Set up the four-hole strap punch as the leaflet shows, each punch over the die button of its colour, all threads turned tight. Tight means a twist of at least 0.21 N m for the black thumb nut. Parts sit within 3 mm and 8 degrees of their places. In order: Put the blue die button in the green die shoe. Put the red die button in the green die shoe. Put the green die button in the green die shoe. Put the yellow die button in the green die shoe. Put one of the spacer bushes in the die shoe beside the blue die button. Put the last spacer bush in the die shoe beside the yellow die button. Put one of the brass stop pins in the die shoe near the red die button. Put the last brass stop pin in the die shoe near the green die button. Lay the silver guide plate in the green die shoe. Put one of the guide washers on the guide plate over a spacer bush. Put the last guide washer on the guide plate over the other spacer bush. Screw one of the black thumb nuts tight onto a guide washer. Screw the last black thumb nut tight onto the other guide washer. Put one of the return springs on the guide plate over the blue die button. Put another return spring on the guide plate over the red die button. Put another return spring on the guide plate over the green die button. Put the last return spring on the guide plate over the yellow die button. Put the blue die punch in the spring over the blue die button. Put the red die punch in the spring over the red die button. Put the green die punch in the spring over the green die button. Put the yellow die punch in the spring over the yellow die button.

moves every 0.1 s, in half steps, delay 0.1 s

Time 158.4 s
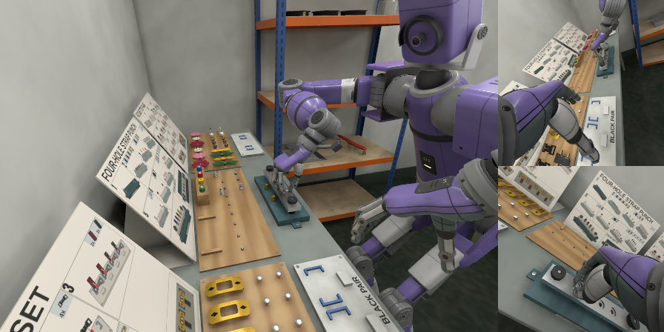C527 R526603415496600501403496477006t515535624i524555625m506556625r490542556e539548495 L558573324499600500575501433096t515512623i521394624m504394625r487393622e644545294

hold
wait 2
Rt500505499i499497499m500498499
Rt499500500i500499500m500499500
Rt500499500i500501500m500501500
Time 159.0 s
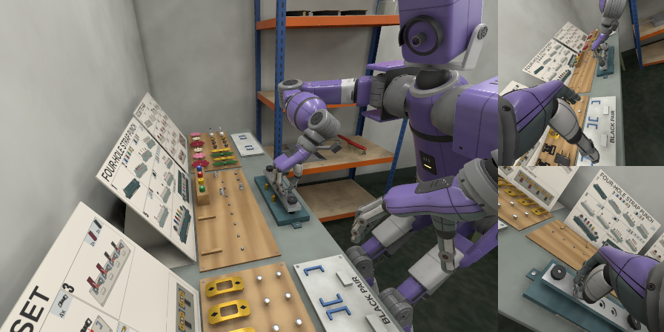C527 R526604415496600501403496477007t515534624i524556625m506557625r490542556e539548495 L558573324499600500575501433096t515512623i521394624m504394625r487393622e644545294

Rt500498500i500502500m500502500
Rt500498500i500503500m500503500
Rt500498500i500503500m500503500
Rt500497500i500505500m500504500r500500501
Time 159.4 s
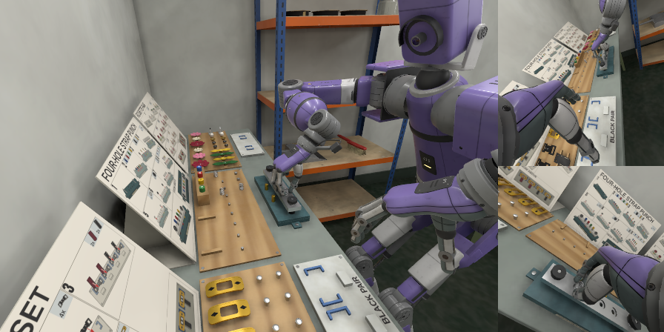C527 R526604415496600501403496477012t515532624i524558625m506559625r490542556e539549495 L558573324499600500575501433096t515512623i521394624m504394625r487393622e644545294

Rt500498500i500506500m500505500r500499505
Rr500498506
Rm500502500r500498506
R500490500r500499505
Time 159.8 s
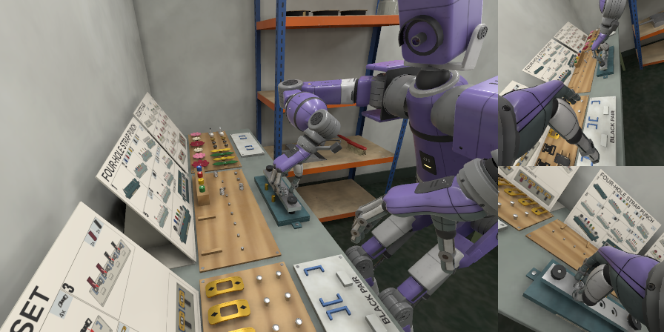C527 R526604415496600501403496477019t515530624i524564625m506564625r490541560e539549495 L558573324499600500575501433096t515512623i521394624m504394625r487393622e644545294

R500472500r500500504
R485460506500502500500t500499500i500501500m500501500
R456460515500506500500
R429472527500514498500
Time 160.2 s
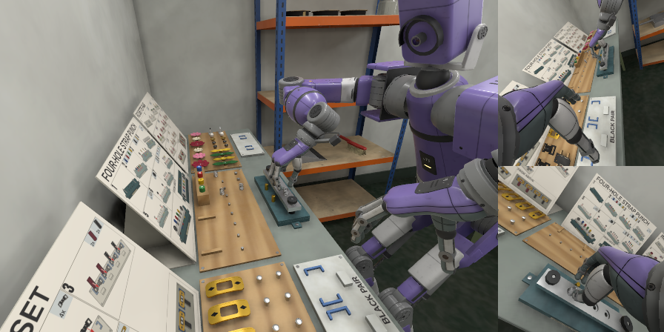C527 R524598416496600501403496478021t515529624i524565625m506565625r490540565e539546496 L558573324499600500575501433096t515512623i521394624m504394625r487393622e644545294

R408486533498524498500e508484519
R398496537498532498500
R398500537500536500500
R398500537500536500500
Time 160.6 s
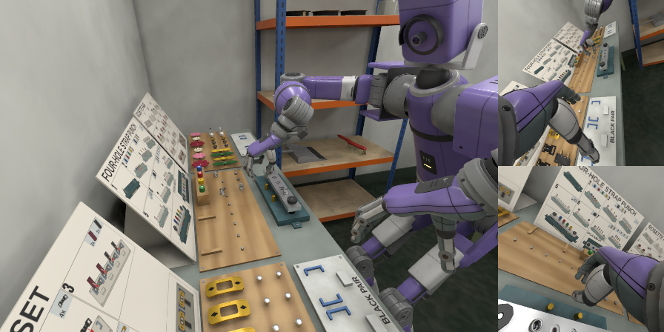C527 R507595423498600501400498494022t515529624i524565625m506565625r490540566e541542500 L558573324499600500575501433096t515512623i521394624m504394625r487393622e644545294

R400500536498534500500
R402504536498536500500
R406512534500536500500
R427522526500536500500
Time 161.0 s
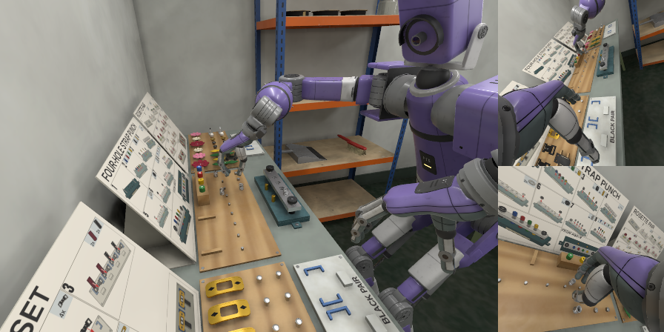C527 R483596432500600500403500524022t515529624i524565625m506565625r490540566e539543496 L558573324499600500575501433096t515512623i521394624m504394625r487393622e644545294

R458532516500536500500
R483528506500528500500
R494514501
hold
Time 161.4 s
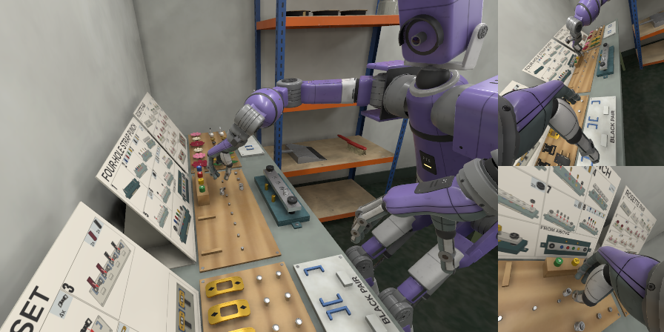C527 R475601435501600500410501545022t515529624i524565625m506565625r490540566e537546489 L558573324499600500575501433096t515512623i521394624m504394625r487393622e644545294

hold
hold
R500516498
R500532496
R502544496
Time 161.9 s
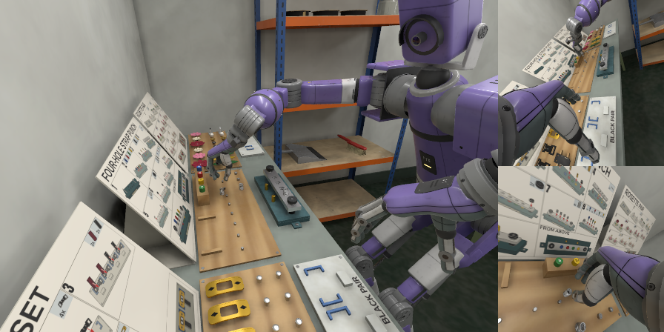C527 R474603435500600500410500545022t515529624i524565625m506565625r490540566e537547489 L558573324499600500575501433096t515512623i521394624m504394625r487393622e644545294

R502550498500502502500t500502500i500497500m500497500
R500544498t500505500i500495500m500495500
R500530500500500500500i500495500m500495500
R500514500t500504500i500494500m500495500
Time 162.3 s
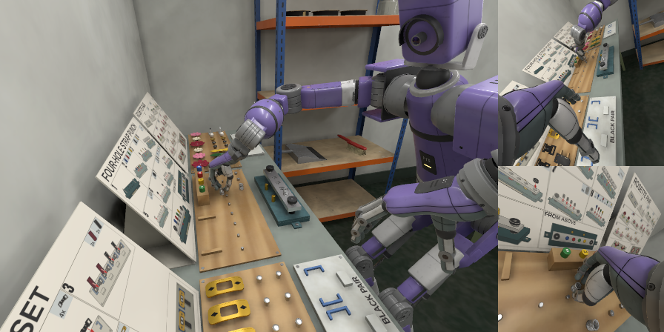C527 R475612435500600500411500545018t515530624i524563626m506563625r490540566e537551487 L558573324499600500575501433096t515512623i521394624m504394625r487393622e644545294

Rt500504500i500494500m500495500
Ri500494500m500495500
Rt500501500i499499500m500499500
Rt501506498i499498498m500498498r500500499
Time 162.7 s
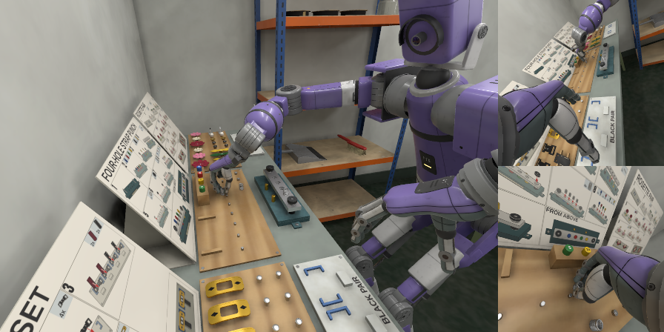C527 R475614435500600500411500545009t515533625i525557626m506558626r490540566e537552487 L558573324499600500575501433096t515512623i521394624m504394625r487393622e644545294

Rt502510497i498496498m500497498r500500497
Rt501510497m500496498
R500498500t501510497i499494498m500495498r500500497
R500482500t501509497r500500497
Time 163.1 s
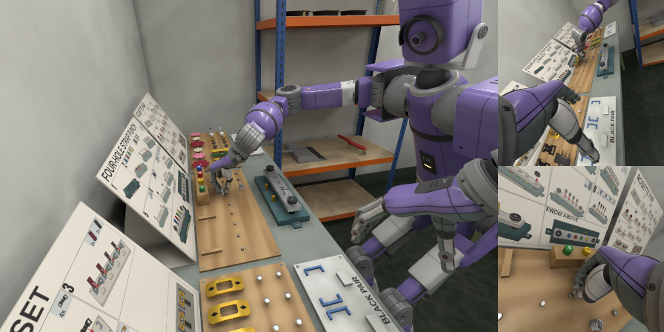C527 R475614435500600500411500545008t515535624i524557625m506558625r490540563e537552487 L558573324499600500575501433096t515512623i521394624m504394625r487393622e644545294

R504464498
R519446496500496500500i499495499r500500497
R535438494500490500500
R564452489500480500500r500501497
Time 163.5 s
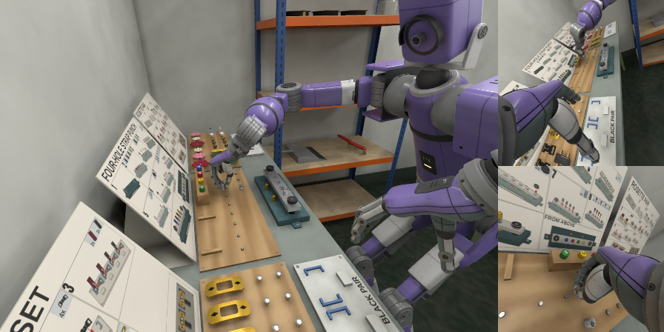C527 R476607434500600500410500544007t514535624i524557625m507557625r490540560e537549489 L558573324499600500575501433096t515512623i521394624m504394625r487393622e644545294

R586474483500470500500
R599488480500466500500
R601496480500464498500t502508498r500501499e514492536
R603502481500464498500e513492530
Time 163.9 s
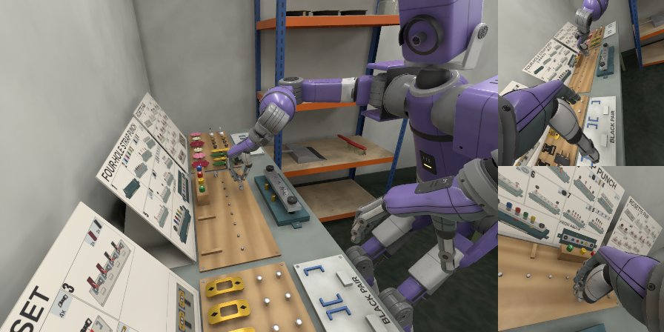C527 R493600431499600500403499526007t514535624i524557626m507557625r490541557e540546497 L558573324499600500575501433096t515512623i521394624m504394625r487393622e644545294

R601502480500466498500
R597502480500464498500r500501499
R584502483500464498500
R564508487500464498500
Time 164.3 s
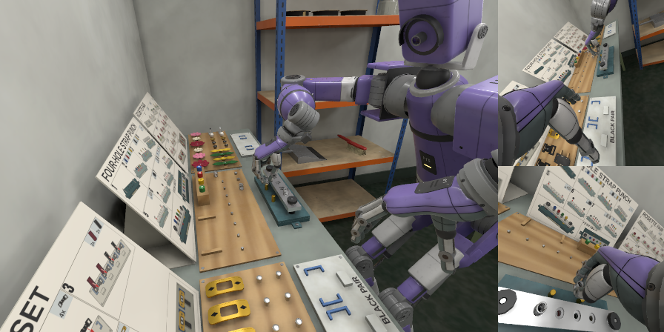C527 R514600426499600500400499500007t515535624i524556626m506557625r490542556e542545502 L558573324499600500575501433096t515512623i521394624m504394625r487393622e644545294

R543512492500466498500
R523508496500478498500
hold
hold
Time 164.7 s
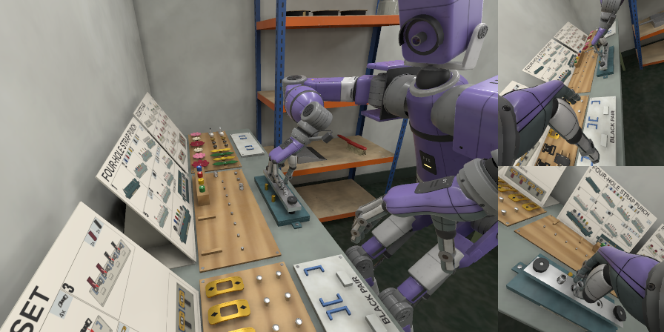C527 R524601424500600500403500477007t515535624i524556626m506557625r490543556e544546506 L558573324499600500575501433096t515512623i521394624m504394625r487393622e644545294

hold
R498502500498500502500
R498504502494500503500
R500504502492500503500
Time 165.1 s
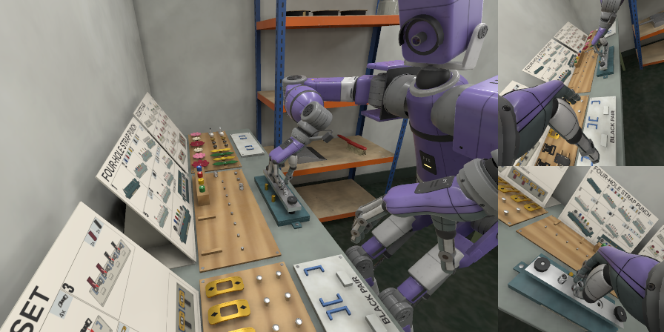C527 R524602424499600500403499477007t515535624i524556626m506557625r490543556e544546506 L558573324499600500575501433096t515512623i521394624m504394625r487393622e644545294

R500504502491500505500
R500504502493500505500
R500506502
hold
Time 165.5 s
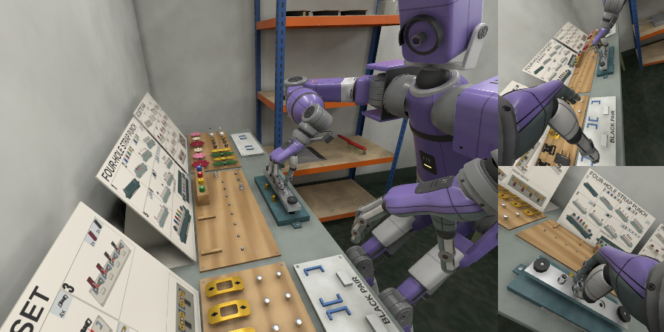C527 R524602424496600494403495477007t515535624i524556626m506557625r490543556e546548509 L558573324499600500575501433096t515512623i521394624m504394625r487393622e644545294

hold
R498500500
hold
R498500498
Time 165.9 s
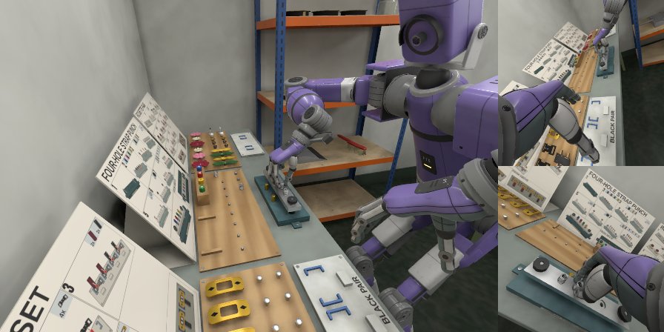C527 R524603424496600494403495477007t515535624i524556626m506557625r490543556e547548509 L558573324499600500575501433096t515512623i521394624m504394625r487393622e644545294

R500500498
hold
R502500500
R502502502
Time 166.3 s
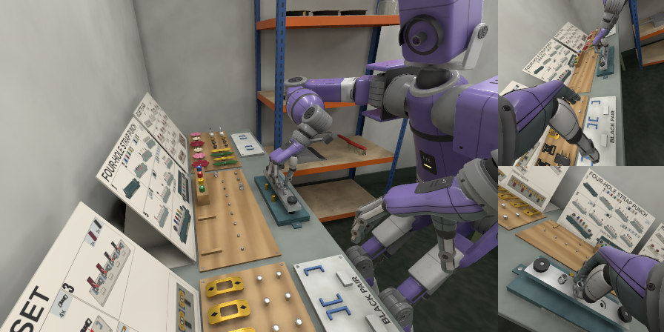C527 R524603424496600494403495477007t515535624i524556626m506557625r490543556e546548509 L558573324499600500575501433096t515512623i521394624m504394625r487393622e644545294

R500506502
R500506500
hold
hold
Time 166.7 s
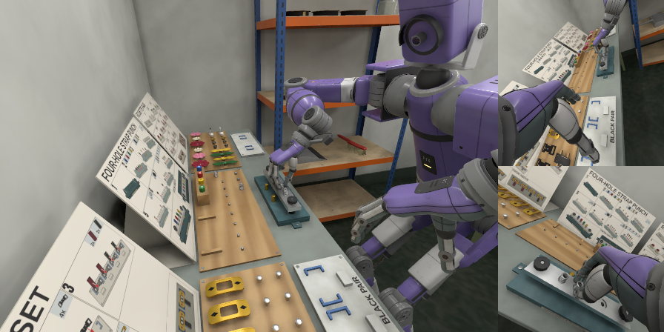C527 R524604424496600494403494477007t515535624i524556626m506557625r490543556e547549509 L558573324499600500575501433096t515512623i521394624m504394625r487393622e644545294

hold
hold
hold
Rt503509498i499495498
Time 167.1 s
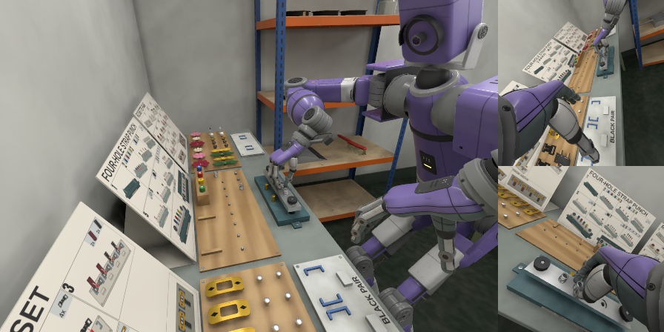C527 R524604424496600494403495477007t515535624i524556626m506557625r490543556e547549509 L558573324499600500575501433096t515512623i521394624m504394625r487393622e644545294

Rt502507498i499496498m500497499
Rt501502500i500499500m500499500
Rt500499500i500501500m500501500
Rt500498500i500501500m500501500
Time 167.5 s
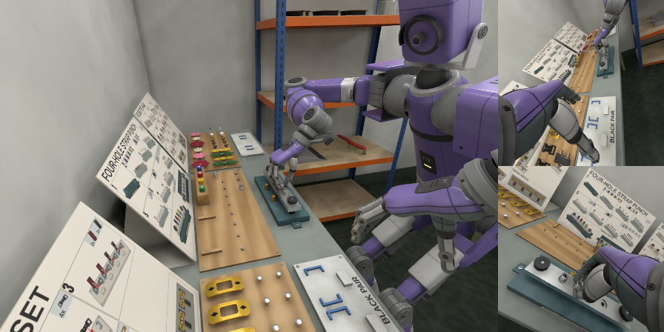C527 R524604424496600494403495477008t515534624i525557626m507558625r490543556e547549509 L558573324499600500575501433096t515512623i521394624m504394625r487393622e644545294

Rt500498500i499502500m500502500
Rt500498500i500503500m500503500
Rt500496500i500506500m500505500r500499502
Ri500506500r500499505
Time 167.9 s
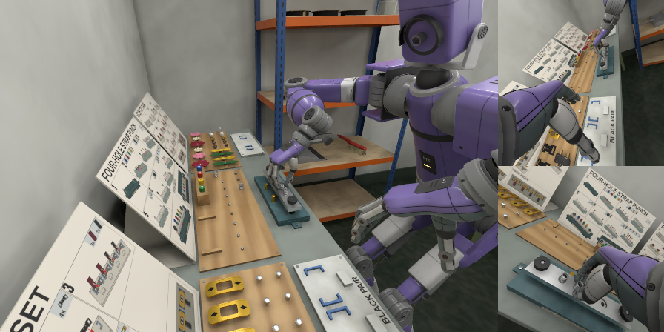C527 R524604424496600494403495477013t515532624i524560626m507560625r490543556e547549509 L558573324499600500575501433096t515512623i521394624m504394625r487393622e644545294

Rt500498500m500503500r500499505
Ri499501500r500499506
R500498500r500499505
R500484500r500499504
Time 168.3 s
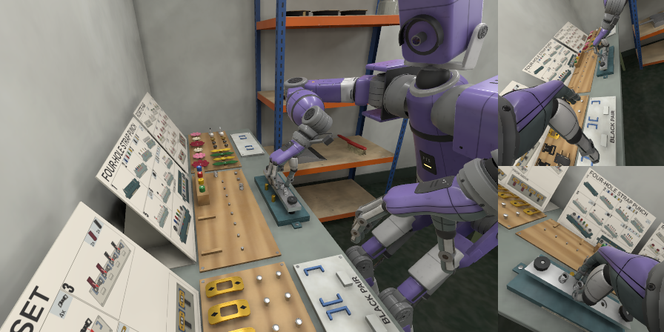C527 R524604424496600494403495477020t515529624i524565626m507564625r490541562e547549509 L558573324499600500575501433096t515512623i521394624m504394625r487393622e644545294

R496468502t500499500i500501500m500501500r500499503
R477460510
R456462521500500498500
R434476535502500498500
